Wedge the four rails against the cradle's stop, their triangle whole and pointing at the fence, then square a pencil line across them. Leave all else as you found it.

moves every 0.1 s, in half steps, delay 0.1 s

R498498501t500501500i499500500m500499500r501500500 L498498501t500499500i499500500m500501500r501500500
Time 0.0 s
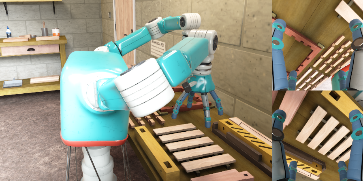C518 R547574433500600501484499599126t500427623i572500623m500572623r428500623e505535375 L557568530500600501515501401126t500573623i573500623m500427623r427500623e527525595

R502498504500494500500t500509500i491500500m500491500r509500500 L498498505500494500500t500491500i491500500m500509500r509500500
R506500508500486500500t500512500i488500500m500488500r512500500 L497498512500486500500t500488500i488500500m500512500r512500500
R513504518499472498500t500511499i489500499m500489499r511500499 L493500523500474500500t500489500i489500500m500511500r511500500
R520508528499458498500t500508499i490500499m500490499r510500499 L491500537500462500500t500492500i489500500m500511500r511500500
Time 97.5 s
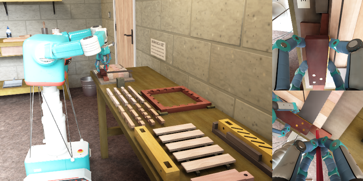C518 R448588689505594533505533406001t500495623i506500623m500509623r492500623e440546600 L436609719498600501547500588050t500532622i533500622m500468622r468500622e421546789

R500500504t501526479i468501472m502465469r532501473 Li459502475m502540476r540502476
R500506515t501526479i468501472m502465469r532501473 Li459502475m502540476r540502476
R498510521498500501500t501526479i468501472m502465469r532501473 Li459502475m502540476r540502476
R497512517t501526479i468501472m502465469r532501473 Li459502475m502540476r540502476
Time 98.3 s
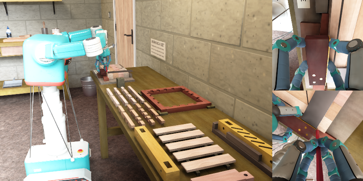C518 R447591694503594533505533406001t500495623i506500623m500509623r492500623e442548604 L436609719498600502547500588050t500532622i533500622m500468622r468500622e421546789

Rt501528476i466502468m502462464r534502469 Li459502475m502540476r540502476
R501502502t501530472i463501462m502460458r537501464 Li459502475m502540476r540502476
Rt501530473i463501463m502460459r537501465 Li459502475m503540476r540502476
R503502503t502530473i464502464m502460459r536502465 Li459502475m503540476r540502476
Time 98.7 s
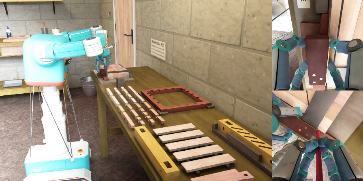C518 R447591694504594533505533406001t500495623i506500623m500509623r492500622e442548605 L436609719498600501547500588050t500532622i533500622m500468622r468500622e421546789

R510502507t502530473i464502464m502460459r536502465 Li459502475m503540476r540502476
R516502510t502530473i464502464m502460459r536502465 Li459502475m503540476r540502476
R518504511t502530473i464502464m502460459r536502465 Li459502475m503540476r540502476
R522504510t502530473i464502465m502460460r536502466 Li459502475m503540476r540502476
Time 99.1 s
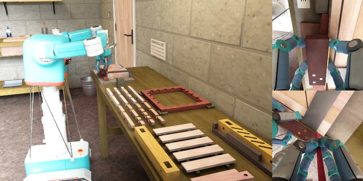C518 R450591696504594533505533406000t500495623i506500623m500509623r493500622e443548606 L436609719498600502547500588050t500532622i533500622m500468622r468500622e421546789

R527504512t502530473i464502464m502460459r536502466 Li459502475m503540476r540502476
R532504512t502530473i464502464m502460460r536502466 Li459502475m503540476r540502476
R534502513t502530473i463502463m503460459r536502466 Li459502475m503540476r540502476
R536502512t502530473i463502463m503460459r536502466 Li459502475m503540476r540502476
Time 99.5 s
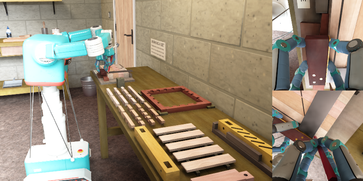C518 R455591698503595533505532406000t500495623i507500624m500509623r492500622e444549609 L436609719498600502547500588050t500532622i533500622m500468622r468500622e421546789

R536502512t502530473i463502463m503460460r536502467 Li459502475m503540476r540502476
R536502512t502530473i463502463m503460460r536502467 Li459502475m503540476r540502476
R537502514t502530473i463502463m503460460r536502467 Li459502475m503540476r540502476
R537502514t502530473i463502463m503460459r536502467 Li459502475m503540476r540502476
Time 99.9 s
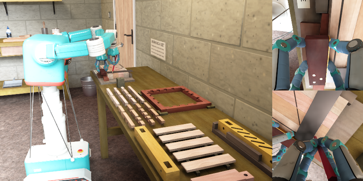C518 R462591700502595532505532405000t500495623i507500624m500509623r492500622e445550612 L436609719498600502547500588050t500532622i533500622m500468622r468500622e421546789

R539500513t502530473i463502462m503460459r536502467 Li459502475m503540477r540502476
R536502512t502530473i462502459m503460459r535502467 Li459502475m503540476r540502476
R536502512t502530473i462502459m503460459r535502467 Li459502475m503540476r540502476
R536502512t502530473i462502461m503460459r535502467 Li459502475m503540476r540502476
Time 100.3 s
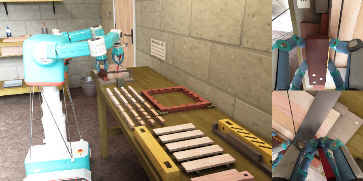C518 R469591702502595533505532406000t500495623i507500624m500509623r492500622e446551617 L436609719498600502547500588050t500532622i533500622m500468622r468500622e421546789

R536502512t502530473i463502462m503460459r535502467 Li459502475m503540477r540502476
R536502512t502530473i462502461m503460460r535502468 Li459502475m503540477r540502476
R536502512t502530473i462502461m503460460r535502468 Li459502475m503540477r540502477
R536502512t502530473i462502461m503460460r535502468 Li459502475m503540477r540502477
